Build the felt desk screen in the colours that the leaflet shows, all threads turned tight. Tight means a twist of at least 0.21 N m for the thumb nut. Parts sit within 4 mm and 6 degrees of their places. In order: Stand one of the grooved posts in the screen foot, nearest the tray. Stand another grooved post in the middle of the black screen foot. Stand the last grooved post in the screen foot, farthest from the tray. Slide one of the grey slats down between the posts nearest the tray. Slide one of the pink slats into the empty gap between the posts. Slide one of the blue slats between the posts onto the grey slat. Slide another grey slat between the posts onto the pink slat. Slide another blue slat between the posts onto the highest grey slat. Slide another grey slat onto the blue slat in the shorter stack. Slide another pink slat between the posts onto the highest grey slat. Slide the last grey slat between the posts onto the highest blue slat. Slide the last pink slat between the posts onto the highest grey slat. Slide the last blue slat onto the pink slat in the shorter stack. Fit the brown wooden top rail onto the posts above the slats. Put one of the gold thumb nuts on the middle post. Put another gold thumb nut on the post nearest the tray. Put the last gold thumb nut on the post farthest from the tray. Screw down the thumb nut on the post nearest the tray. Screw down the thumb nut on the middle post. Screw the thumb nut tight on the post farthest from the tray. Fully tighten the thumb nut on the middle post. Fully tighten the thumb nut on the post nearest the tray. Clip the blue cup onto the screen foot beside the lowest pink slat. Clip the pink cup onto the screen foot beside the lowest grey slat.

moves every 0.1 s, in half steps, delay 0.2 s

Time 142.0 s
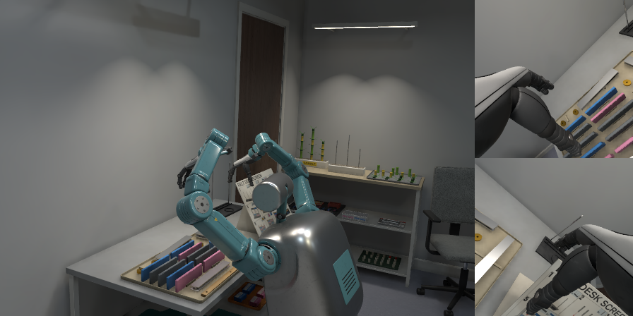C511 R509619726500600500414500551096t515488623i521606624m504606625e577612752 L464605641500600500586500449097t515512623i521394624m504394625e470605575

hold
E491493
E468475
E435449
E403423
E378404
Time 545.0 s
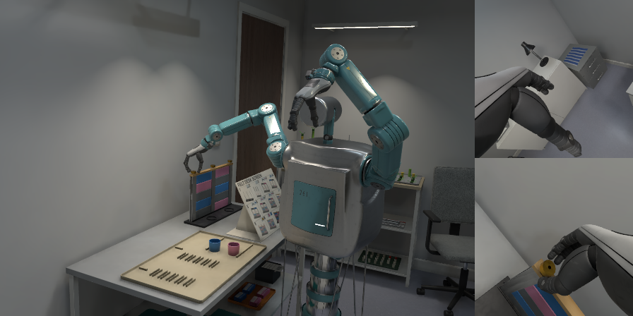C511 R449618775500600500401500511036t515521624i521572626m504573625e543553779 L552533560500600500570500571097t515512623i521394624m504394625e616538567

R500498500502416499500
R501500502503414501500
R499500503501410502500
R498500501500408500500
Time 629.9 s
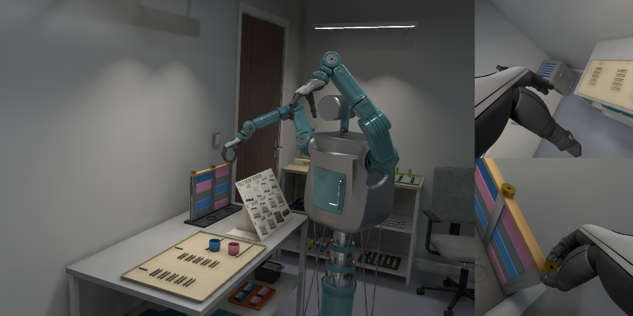C511 R494619852501600499401501515019t516530624i521565625m504565625e582538850 L563533643500600500584500554097t515512623i521394624m504394625e628538636

R501500501501566499500e417426378
R501500501500568500500e442464421
R501500504500568500500e469494472
R501500504500574500500e480514507
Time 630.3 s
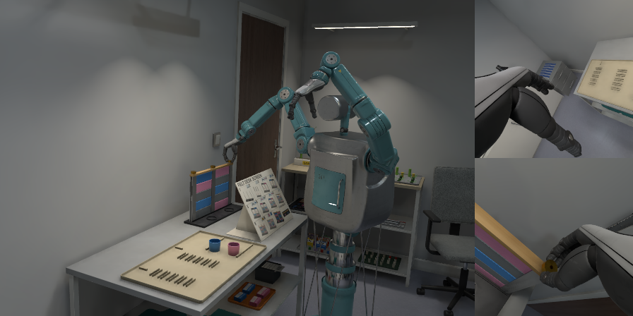C511 R493619852500600499419501558019t516530624i521565625m504565625e567523828 L563533643500600500584500554097t515512623i521394624m504394625e628538636

R501500504501588499500e477532529
R500500503501598499500e467552544
R500500503501600499500e456562540
R501500504501598499500
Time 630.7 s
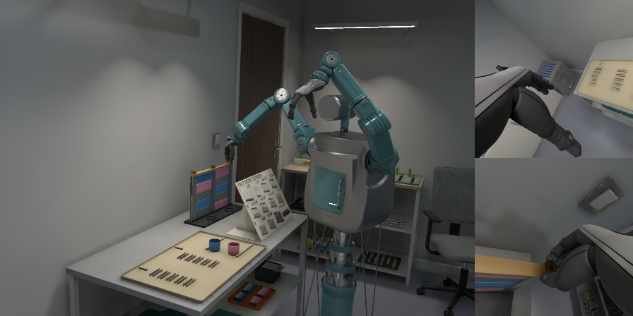C511 R493619852500600499468501595019t516530624i521564625m504564625e562529833 L563533643500600500584500554097t515512623i521394624m504394625e628538636

R503500503501596499500
R501500501501600499500t500515495i500491497
R503500503500606500500
R503500503500608500500e435548470
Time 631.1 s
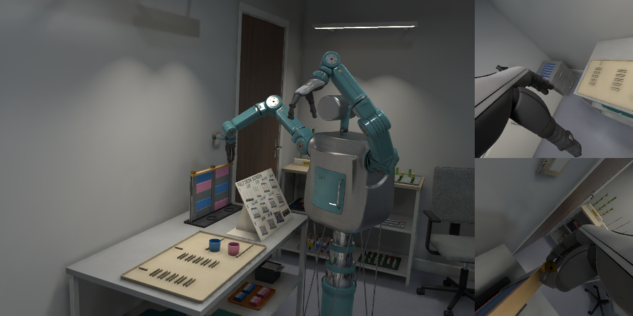C511 R493619853499600500548500588019t515529624i521563625m504564625e549539832 L563533643500600500584500554097t515512623i521394624m504394625e628538636

R501498501500610500500
R503498500500610500500
R501498501500610500500
R501498501499598499500
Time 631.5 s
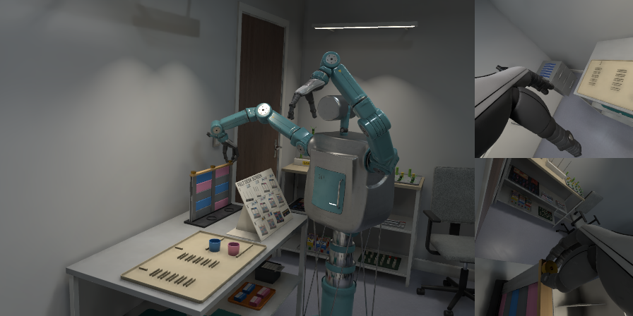C511 R493619853499600500597501525019t514529624i522563625m504564625e537551828 L563533643500600500584500554097t515512623i521394624m504394625e628538636

R500498500500556500500
R500498500500518500500
hold
hold
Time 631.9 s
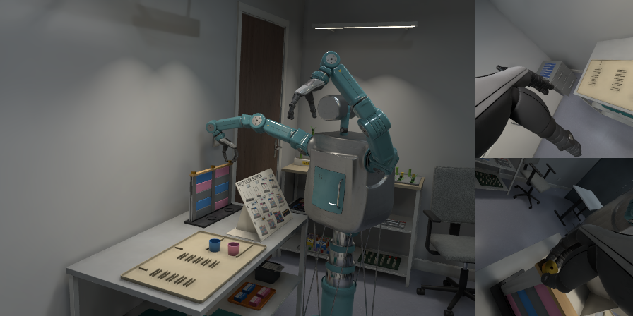C511 R493619853500600500600500490019t513530624i522563625m504565625e532561828 L563533643500600500584500554097t515512623i521394624m504394625e628538636

Rt502510498i499495499m501497499
R500498500501496501500t500502500i500499500m500499500
R500498500501494501500t500499500i500501500m500501500
R500498500500490500500t500499500i500501500m500501500
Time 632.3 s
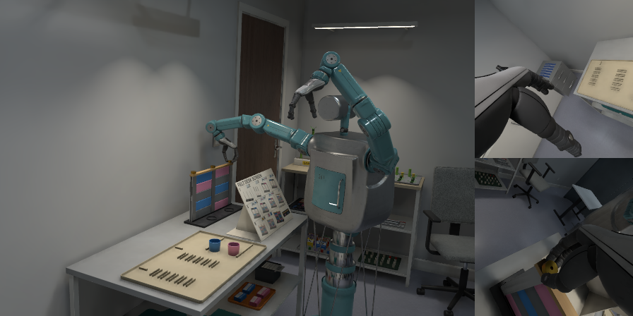C511 R493619853499600500600501491020t513529624i522564625m504565625e533561828 L563533643500600500584500554097t515512623i521394624m504394625e628538636

R500498500500478500500t500498500i500502500m500502500
R500498500500462500500t500498500i500502500m500503500
R499498499500432500500t500494500i500506500m500506500e520446493
R499498499500404500500t501494500
